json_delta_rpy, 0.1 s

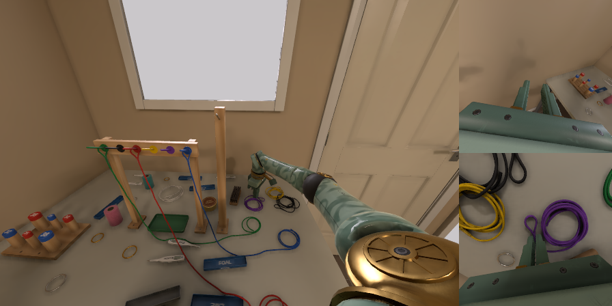R 517 -575 12, 1 -1 -100, -21 98 -1, 4. L 470 554 345, 89 16 -42, 17 -99 -1, 24. Base. Head -42 26. Camera 156 -61 550, 66 -61 -43, -67 -74 0

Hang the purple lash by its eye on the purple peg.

{"right": {"rotation": {"roll": 0.1, "pitch": 0.1, "yaw": 0.0}, "grip": 0.00}}
